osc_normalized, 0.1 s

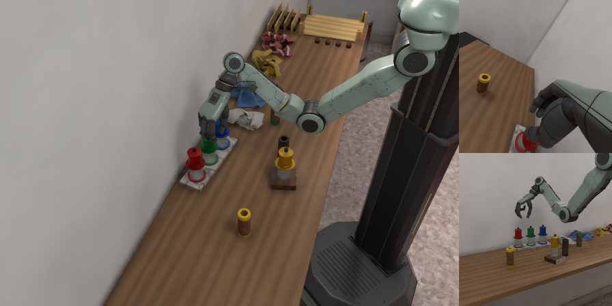R 569 -356 1127, 1 0 -100, 95 32 1, 30, tips 20 31 148, 31 81 150, 8 81 150, -13 49 80. Base. Camera 1110 680 2180, -35 -62 -70, -85 52 -3

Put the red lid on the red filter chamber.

[0.000, 0.000, 0.000, 0.000, 0.000, 0.000, 0.47, 0.000, 0.000, 0.000, 0.000, 0.000, 0.000, 0.000, 0.000, 0.000, 0.000, 0.000, 0.000, 0.000, 0.000, 0.000]
